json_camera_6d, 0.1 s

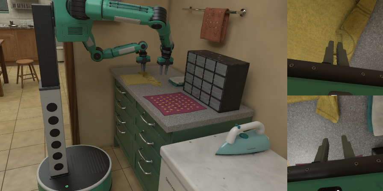R 146 -169 1644, -11 87 49, 92 -10 38, 29. L 0 -213 1866, 3 92 39, 92 -18 35, 8. Base. Camera 1485, 5 -92 -38
{"right": {"position": [0.146, -0.169, 1.644], "rotation": [-0.377, -0.489, 0.787, 0.920, -0.098, 0.380], "gripper": 0.029}, "left": {"position": [0.000, -0.213, 1.866], "rotation": [-0.390, -0.348, 0.853, 0.920, -0.182, 0.347], "gripper": 0.008}, "base": [0.000, 0.000, 0.000]}

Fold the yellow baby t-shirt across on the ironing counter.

{"right": {"position": [0.146, -0.169, 1.644], "rotation": [-0.377, -0.489, 0.787, 0.920, -0.098, 0.380], "gripper": 0.029}, "left": {"position": [-0.001, -0.182, 1.860], "rotation": [-0.389, -0.367, 0.845, 0.921, -0.185, 0.344], "gripper": 0.009}, "base": [0.000, 0.000, 0.000]}
